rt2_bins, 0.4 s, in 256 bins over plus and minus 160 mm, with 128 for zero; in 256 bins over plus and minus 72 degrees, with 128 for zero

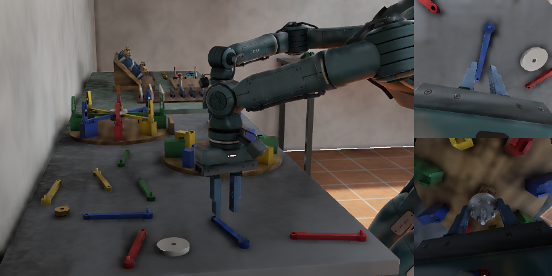R 534 -38 76, 0 1 -100, -46 -89 -1, 56. L 430 454 52, 0 0 -100, 80 60 0, 26. Base. Camera 256 1394 427, 21 -95 -24, -98 -22 0

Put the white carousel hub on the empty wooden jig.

0 128 128 120 128 128 128 146 128 128 128 128 128 128 195 128 128 128
